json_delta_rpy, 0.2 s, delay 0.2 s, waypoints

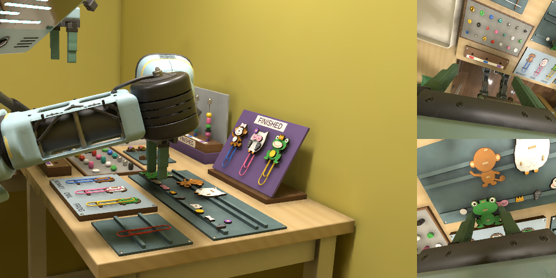R 527 -124 34, 1 0 -100, -10 -99 0, 49. L 426 193 264, 0 0 -100, 0 -100 0, 110. Base. Camera -38 -1115 346, 57 80 -20, 82 -57 5

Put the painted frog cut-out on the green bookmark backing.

{"right": {"position": {"x": -77.4, "y": -56.2, "z": -2.4}, "rotation": {"roll": 0.0, "pitch": 0.6, "yaw": -0.2}, "grip": 0.40}, "left": {"position": {"x": -0.1, "y": 0.0, "z": 0.3}}, "base": {"forward": 0.1, "left": 0.1, "turn_left": 0.0}}
